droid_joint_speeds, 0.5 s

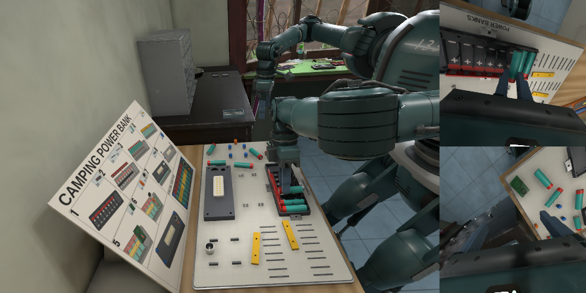R joints 109 75 -114 125 -89 83 -111, 353 -312 136, 0 0 -100, 35 94 0, 110. L joints 91 10 -110 103 -92 87 -88, 363 41 58, -1 28 -96, 0 96 28, 17. Torso joints 341. Base. Camera 530 539 499, 0 -86 -52, -100 3 -5

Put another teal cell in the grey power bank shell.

[0.00, 0.00, 0.00, 0.00, 0.00, 0.00, 0.00, 0.00, -0.01, -0.01, -0.01, -0.01, -0.01, -0.01, -0.01, 1.00, 0.000, 0.000, 0.000, 0.000]
